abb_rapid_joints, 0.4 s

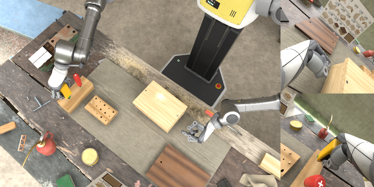R joints 58 52 -62 67 62 -45 29, 826 -384 963, 1 2 -100, 100 8 1, 36, tips 14 24 133, 27 77 135, 8 77 135, -11 47 60. L joints 17 51 -53 107 5 -30 143, 612 181 883, 31 -85 -43, -78 -48 40, 0, tips 22 -48 87, 19 -52 135, 6 -47 81, -11 -43 72. Torso joints 814. Base. Camera 999 182 2055, -33 -23 -92, -61 79 2
T_ROB_R: MoveAbsJ [58.4,51.8,-62.5,67.4,62.4,-44.7,29.2], vmax, fine, tool0;
T_ROB_R: g_MoveTo 36.3;
T_ROB_R: Set_thumb [14.4,24.5,133.3];
T_ROB_R: Set_index [26.7,76.5,135.3];
T_ROB_R: Set_middle [8.1,77.4,134.7];
T_ROB_R: Set_ring [-11.3,46.5,60.2];
T_ROB_L: MoveAbsJ [17.0,50.9,-52.5,107.0,5.0,-30.0,143.3], vmax, fine, tool0;
T_ROB_L: g_MoveTo 0.0;
T_ROB_L: Set_thumb [22.5,-47.6,86.6];
T_ROB_L: Set_index [18.5,-51.9,134.6];
T_ROB_L: Set_middle [6.3,-46.6,80.5];
T_ROB_L: Set_ring [-10.9,-43.2,71.8];
Set_torso [814.2];
Set_base [0.0,0.0,0.0];

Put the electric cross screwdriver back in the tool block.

T_ROB_R: MoveAbsJ [58.4,51.8,-62.5,67.4,62.3,-44.6,29.3], vmax, fine, tool0;
T_ROB_R: g_MoveTo 45.6;
T_ROB_R: Set_thumb [13.0,18.1,133.4];
T_ROB_R: Set_index [26.6,83.1,135.4];
T_ROB_R: Set_middle [8.2,84.0,134.8];
T_ROB_R: Set_ring [-11.3,46.2,60.4];
T_ROB_L: Set_thumb [22.8,-47.6,86.7];
T_ROB_L: Set_index [18.4,-51.3,134.4];
T_ROB_L: Set_middle [6.2,-46.6,80.5];
T_ROB_L: Set_ring [-10.9,-43.2,71.7];
